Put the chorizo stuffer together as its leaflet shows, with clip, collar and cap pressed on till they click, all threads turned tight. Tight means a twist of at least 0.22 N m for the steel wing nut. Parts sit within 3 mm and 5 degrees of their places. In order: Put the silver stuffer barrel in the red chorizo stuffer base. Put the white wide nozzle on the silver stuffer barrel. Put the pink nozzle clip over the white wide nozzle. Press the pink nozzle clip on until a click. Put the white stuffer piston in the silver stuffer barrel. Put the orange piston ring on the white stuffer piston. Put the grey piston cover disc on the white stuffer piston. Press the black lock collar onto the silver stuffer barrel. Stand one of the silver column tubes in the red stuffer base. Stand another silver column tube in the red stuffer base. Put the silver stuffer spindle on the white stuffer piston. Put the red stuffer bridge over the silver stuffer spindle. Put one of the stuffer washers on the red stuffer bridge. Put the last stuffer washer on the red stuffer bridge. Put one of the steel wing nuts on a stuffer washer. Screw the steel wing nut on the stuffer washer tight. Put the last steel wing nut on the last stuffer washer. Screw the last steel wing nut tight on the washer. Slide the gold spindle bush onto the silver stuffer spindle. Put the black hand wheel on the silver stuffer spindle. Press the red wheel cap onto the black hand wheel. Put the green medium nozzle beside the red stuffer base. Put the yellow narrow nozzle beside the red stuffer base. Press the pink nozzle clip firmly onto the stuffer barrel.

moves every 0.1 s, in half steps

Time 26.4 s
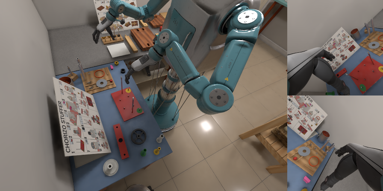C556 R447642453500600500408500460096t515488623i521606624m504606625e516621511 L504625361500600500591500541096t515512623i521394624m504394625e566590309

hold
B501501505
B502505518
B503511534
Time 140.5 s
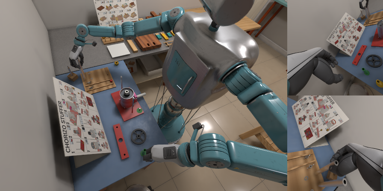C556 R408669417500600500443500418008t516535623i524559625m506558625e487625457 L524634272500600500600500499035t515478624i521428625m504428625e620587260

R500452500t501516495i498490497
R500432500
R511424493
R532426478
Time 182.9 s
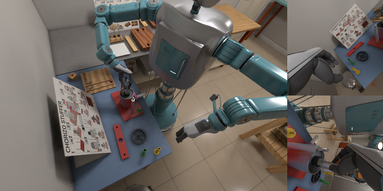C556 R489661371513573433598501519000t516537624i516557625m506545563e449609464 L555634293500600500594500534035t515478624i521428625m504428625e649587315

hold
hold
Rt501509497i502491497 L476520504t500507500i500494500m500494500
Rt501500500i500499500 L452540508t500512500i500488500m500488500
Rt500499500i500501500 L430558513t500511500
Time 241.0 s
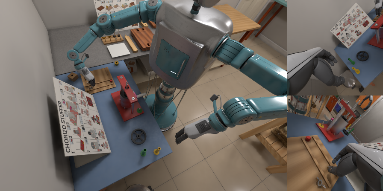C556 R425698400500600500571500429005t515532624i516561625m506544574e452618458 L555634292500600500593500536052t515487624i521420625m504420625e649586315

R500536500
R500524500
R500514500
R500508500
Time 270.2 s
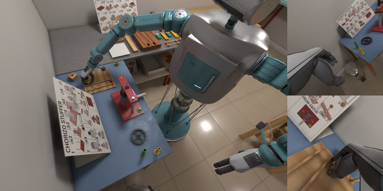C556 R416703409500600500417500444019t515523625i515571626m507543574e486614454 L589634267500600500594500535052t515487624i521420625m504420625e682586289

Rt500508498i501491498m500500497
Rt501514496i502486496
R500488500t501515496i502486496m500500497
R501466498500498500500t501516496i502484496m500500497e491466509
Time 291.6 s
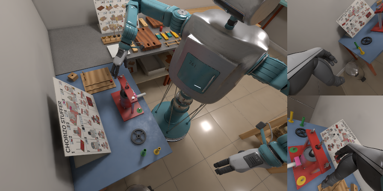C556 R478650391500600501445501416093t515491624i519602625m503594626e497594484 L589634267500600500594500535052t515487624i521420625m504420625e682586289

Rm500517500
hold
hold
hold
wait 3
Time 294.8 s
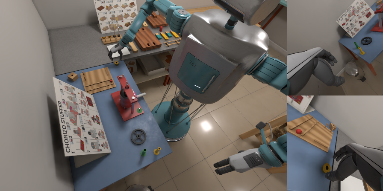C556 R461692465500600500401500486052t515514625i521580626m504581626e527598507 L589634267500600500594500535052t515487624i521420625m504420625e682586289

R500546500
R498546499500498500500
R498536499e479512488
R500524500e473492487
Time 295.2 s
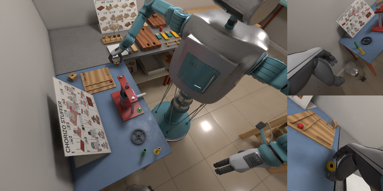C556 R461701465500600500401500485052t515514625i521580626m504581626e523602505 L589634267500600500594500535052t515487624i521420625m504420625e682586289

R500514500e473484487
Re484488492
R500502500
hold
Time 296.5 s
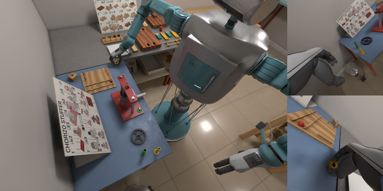C556 R461703465500600500401500485026t516527623i521568625m504568625e519600503 L589634267500600500594500535052t515487624i521420625m504420625e682586289

R500488500t502526491i499481494m501490497
R501464498t501519495i499485496m501492498
R504438491
R507414475502498501500i500486496
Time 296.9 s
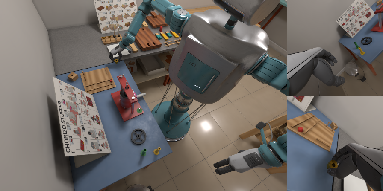C556 R461694464500600500401500485027t516526624i521567625m504568625e522596505 L589634267500600500594500535052t515487624i521420625m504420625e682586289

R511398463502496501500t501522493i500485496
R513392458500494500500t501524492i499485495
R511390457t502528490i498482494m500489496
R512390455500496500500t502527491e527462508
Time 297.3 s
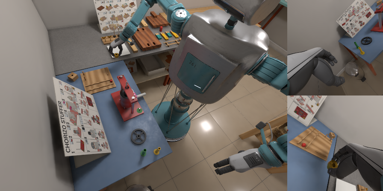C556 R464671455500600501402500482026t515526624i521567625m503568625e527585507 L589634267500600500594500535052t515487624i521420625m504420625e682586289

R512392455500494500500e527470508
R512392455m501490497
R514394451500496500500
R517398444500494500500t502525492i500484495m501491497
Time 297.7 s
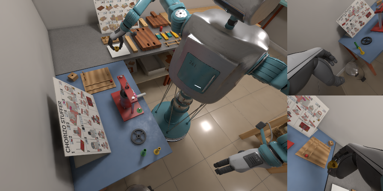C556 R467649445499600501402500478026t515526624i521567625m503567625e532579508 L589634267500600500594500535052t515487624i521420625m504420625e682585289

R519416430500492500500
R526440411498490499500t501524493
R528464396498488499500t501523493i499485496m501491497
R532484389500488500500
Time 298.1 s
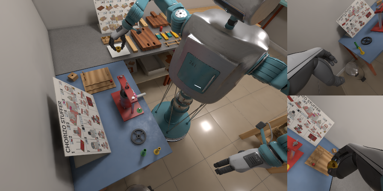C556 R473637426500600500404500471026t515526624i522566625m504568625e522581504 L589634267500600500594500535052t515487624i521420625m504420625e682585289

R532494387500488500500t501523493i499486496
R532496387500488500500t501522494i499487496m501492497
R532496387500488500500t501521494
R533496385500488500500t502520494i499488496
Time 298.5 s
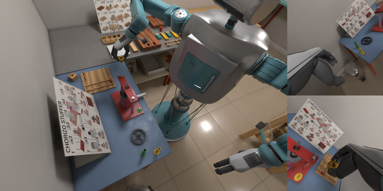C556 R480637402500600501407500463026t514526624i522566625m504568625e501591488 L589634267500600500594500535052t515487624i521420625m504420625e682585289

R533496385500490500500
R533498385498488499500t502519495m500493498e433542368
R533498392498488499500t502520494m500492497e451530378
R529498403500490500500e465522389
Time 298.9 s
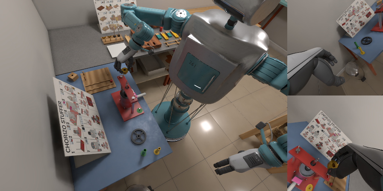C556 R486636382500600500410500456026t515526624i522566625m504568625e486600462 L589634267500600500594500535052t515487624i521420625m504420625e682586289

R524502425500492500500
R516508452t501522493i498487496
R508510477
R503512493499498502500
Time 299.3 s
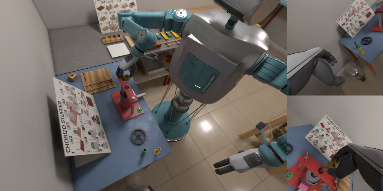C556 R489638370500600501412500453026t515526624i521566625m503567625e483603448 L589634267500600500594500535052t515487624i521420625m504420625e682585289

R501510498i499486496
R500504500
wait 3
R500500500
R501502498
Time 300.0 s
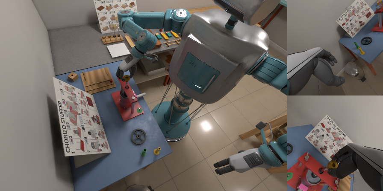C556 R489639370499600500412500453026t515526624i521567625m503568625e483604449 L589634267500600500594500535052t515487624i521420625m504420625e682585289

R502506496
R502508496
R501508498
R500506500
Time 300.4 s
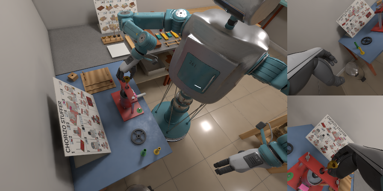C556 R489640370499600500412500453026t515526624i521567625m503568625e483605448 L589634267500600500594500535052t515487624i521420625m504420625e682585289

R500504500
R500504500
R500504500
R500506500
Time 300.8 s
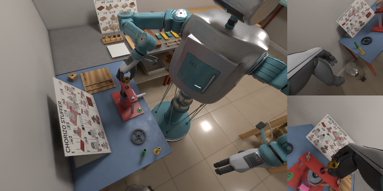C556 R489641370499600500412500453026t515526624i521567625m503568625e483605448 L589634267500600500594500535052t515487624i521420625m504420625e682585289

R500506500
R500506500
R500508500
R500510500
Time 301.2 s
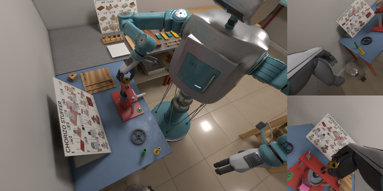C556 R489643370499600500412500453026t515526624i521567625m503568625e484606448 L589634267500600500594500535052t515487624i521420625m504420625e682585289

R500510500
R500508500
R500508500
R500510500
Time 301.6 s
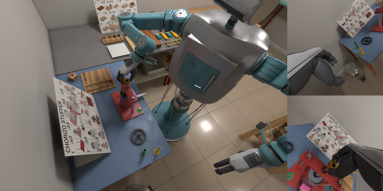C556 R489645370499600500412500453026t515526624i521567625m503568625e484607449 L589634267500600500594500535052t515487624i521420625m504420625e682585289

R500510500
R500510500
R500508500
hold
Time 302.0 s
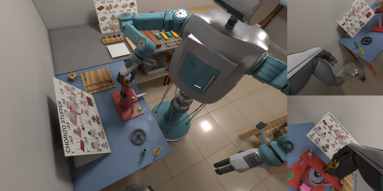C556 R489647370499600500412500453026t515526624i521567625m503568625e484608449 L589634267500600500594500535052t515487624i521420625m504420625e682585289

R500502500
hold
hold
hold
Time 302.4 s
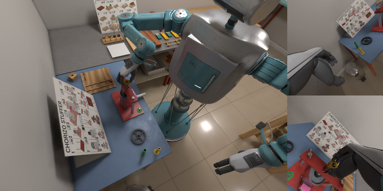C556 R489648370499600500412500453026t515526624i521567625m503568625e484608449 L589634267500600500594500535052t515487624i521420625m504420625e682585289

R502514501
R502528501
R502534501
R500528500
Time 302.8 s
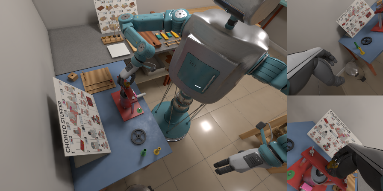C556 R490653370499600501412500453026t515526624i521567625m503568625e485610450 L589634267500600500594500535052t515487624i521420625m504420625e682585289

R502516501
hold
R500500500
hold
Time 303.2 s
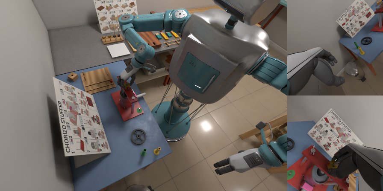C556 R490654370499600500412500453026t515526624i521567625m503568625e485611450 L589634267500600500594500535052t515487624i521420625m504420625e682585289

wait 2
R500500500
R500502500
R500504500
R500506500
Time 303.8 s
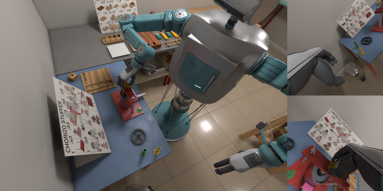C556 R490655370499600500412500453026t515526624i521567625m503568625e485611450 L589634267500600500594500535052t515487624i521420625m504420625e682585289

R500508500
R500508500
R500510500
R500510500
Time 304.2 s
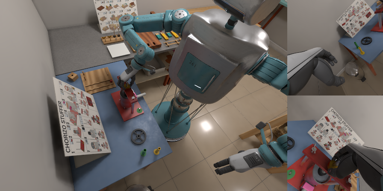C556 R490657370499600501412500453026t515526624i521567625m503568625e485612450 L589634267500600500594500535052t515487624i521420625m504420625e682585289

R500508500t500521494m501491497
hold
hold
R500500500
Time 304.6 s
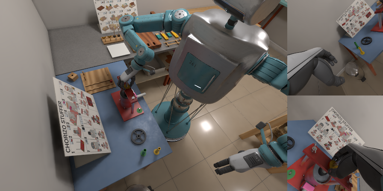C556 R490658370499600500412499453026t514526624i521566625m504568625e485613450 L589634267500600500594500535052t515487624i521420625m504420625e682585289

hold
Rt501516496i500490497m501494498
Rt500505499i500497499m500498499
Rt500499500i500501500m500501500
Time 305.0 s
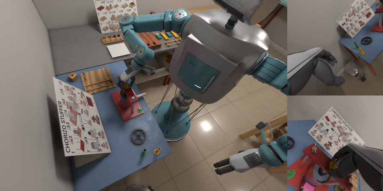C556 R490658370499600500412499453028t514525624i521567625m504568625e485613450 L589634267500600500594500535052t515487624i521420625m504420625e682585289

Rt500499500i499501500m500501500
Rt500499500i499502500m500502500
Rt500498500i500502500m500502500
Rt500495500i500506500m500505500
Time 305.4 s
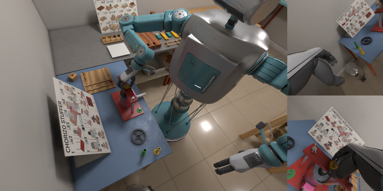C556 R490658370499600500412500453033t514522625i521570625m504571625e485613450 L589634267500600500594500535052t515487624i521420625m504420625e682585289

Rt501491500i500509500m500508500
Rt501493500i500508500
Rt501496500
Rt501499500
hold
R500498500m501500500
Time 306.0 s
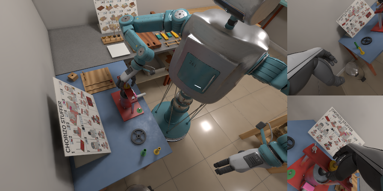C556 R490658370499600500412500453049t515515625i521578625m503578625e485613450 L589634267500600500594500535052t515487624i521420625m504420625e682585289

R500482500
R502462496e493480492
R504452486500498500500
R508456477501496498500
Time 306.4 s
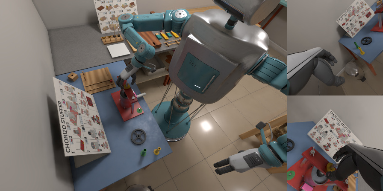C556 R490652369499600500412499452049t515515625i521578625m504578625e484610448 L589634267500600500594500535052t515487624i521420625m504420625e682586289

R506472483
R503490493
hold
hold
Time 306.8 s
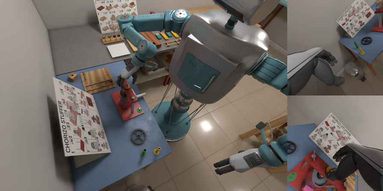C556 R491648366500600501413500451049t515515625i521578625m504578625e484609445 L589634267500600500594500535052t515487624i521420625m504420625e682586289

hold
R510500474500496500500t500495500i500505500m500506500
R521500446500492500500t500489500i500511500m500511500
R531502419500488500500t500485500i500515500m500516500
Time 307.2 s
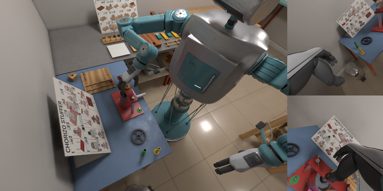C556 R494648359500600501415500448064t515508625i521586626m504586626e484610440 L589634267500600500594500535052t515487624i521420625m504420625e682586289

R535506406500486500500t500483500i500517500m500517500
R538510399497484501500t500483499i500516499m500517500e513508405
R539514397497484501500e519504407
R538518399498484499500i500505499
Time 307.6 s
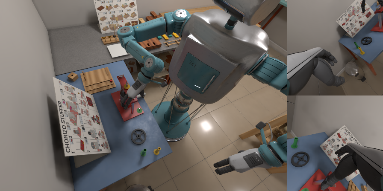C556 R502651338500600501421500439096t515489623i521605624m504605626e486612420 L589634267500600500594500535052t515487624i521420625m504420625e682586289

R535526401498484499500t500498499
R529552419497488501500
R524578438497490501500
R517596455497492501500
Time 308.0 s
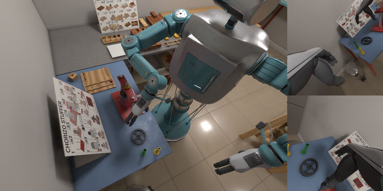C556 R507663322500600500427500432096t515488623i521605625m504606626e493617406 L589634267500600500594500535052t515487624i521420625m504420625e682586289

R513604462498494499500e530542479
R513608467498494499500e532540479
R513604467e536542479
R511592472497496501500e535538481
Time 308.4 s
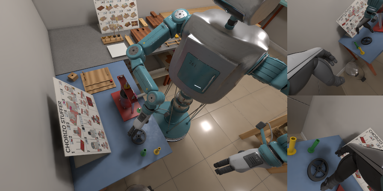C556 R510684314500600500429500430096t515488623i521604625m504606626e500626401 L589634267500600500594500535052t515487624i521420625m504420625e682585289

R508576477497496501500
R503554488
R502538496500498500500
R500522500
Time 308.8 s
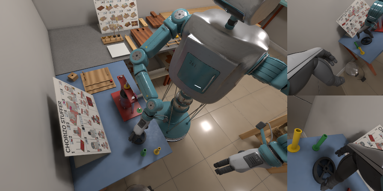C556 R511694312500600500430500428096t515488623i521604625m504606626e505631398 L589634267500600500594500535052t515487624i521420625m504420625e682585289

R500514500
hold
hold
hold
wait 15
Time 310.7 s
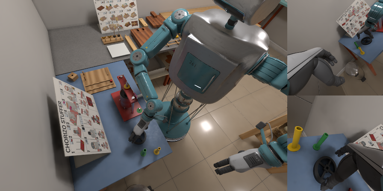C556 R511696312500600500431500428096t515488623i521604625m504606626e506631398 L589634267500600500594500535052t515487624i521420625m504420625e682585289

R500524500
R500546500
R502548501
R500534500
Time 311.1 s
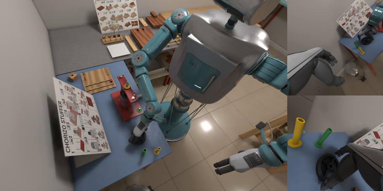C556 R511702312500600500430500428096t515488623i521604625m504606626e508634398 L589634267500600500594500535052t515487624i521420625m504420625e682585289

R500524500
R500514500
R500506500
hold
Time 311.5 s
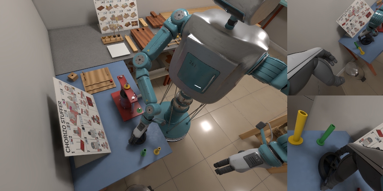C556 R511706312500600500431500428096t515488623i521604625m504606626e510636398 L589634267500600500594500535052t515487624i521420625m504420625e682585289

hold
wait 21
Rt500511502i500494501m500495500
Ri500489501m500489500
Rt500509501m500489499
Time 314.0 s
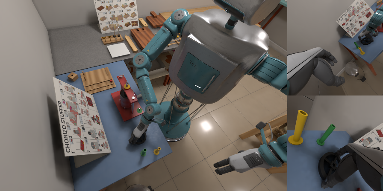C556 R511706312500600500431500428093t515493624i521600626m504601626e510636398 L589634267500600500594500535052t515487624i521420625m504420625e682585289

Rt500509502i500499500m500501500
Rt501525503i500493503m500500501
Rt502538501i499481504m500493501
R500488500t502539499i499473504m500487501
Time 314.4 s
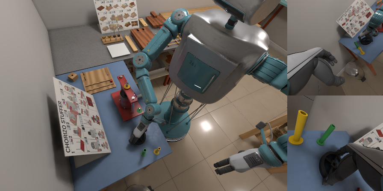C556 R511706312500600500431500428089t515498625i522603625m504602626e510636398 L589634267500600500594500535052t515487624i521420625m504420625e682585289

R499468502t502537498i499471504m500486500e482484501
R497438505500496500500e467470509
R493412515500490500500e452460522
R490394522500484500500i498473503m501488500e445452532
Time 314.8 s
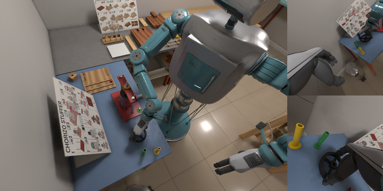C556 R511694313500600500433499426088t515498625i522601626m504600626e504630400 L589634267500600500594500535052t515487624i521420625m504420625e682586289

R489388528501482498500e446446535
R489386528501480498500e451444535
R489386528501480498500e456442533
R489386528500480500500e462440531
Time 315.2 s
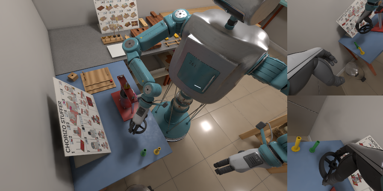C556 R508671319500600499444500417088t515497625i522601626m504600626e493619408 L589634267500600500594500535052t515487624i521420625m504420625e682586289

R489384528502480501500
R488386532503478499500
R485390537501472498500
R480412552500464500500
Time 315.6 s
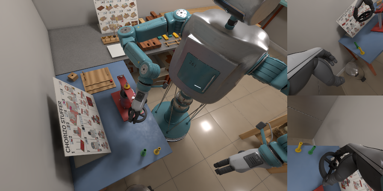C556 R506648326500600500458500409088t515497625i522601626m504600626e486607416 L589634267500600500594500535052t515487624i521420625m504420625e682586289

R475446568500452500500
R470474579501446498500
R468488582501444498500
R468494582501442498500
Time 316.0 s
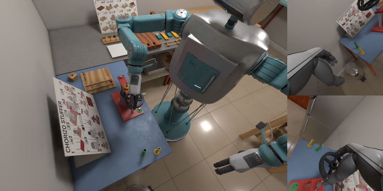C556 R500640342500600500493500400088t515497625i522601626m504600626e482603435 L589634267500600500594500535052t515487624i521420625m504420625e683586289

R469494581500442500500
R469496581500444500500
R469498581501444498500
R469498576501446498500e508490550
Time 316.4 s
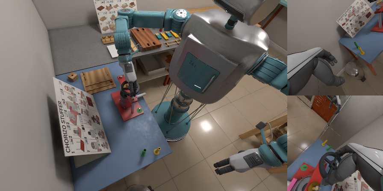C556 R494639359500600500534500406088t515497625i522601626m504600626e483602451 L589634267500600500594500535052t515487624i521420625m504420625e683586289

R472498569500450500500
R478502552500462500500
R487510533501476498500
R492512518501488498500
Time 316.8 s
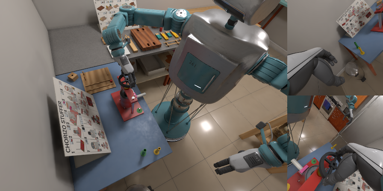C556 R490640370500600500558500419088t515497625i522601626m504600626e485601457 L589634267500600500594500535052t515487624i521420625m504420625e683585289

R497512507
R499508502
R500504500502500501500
hold
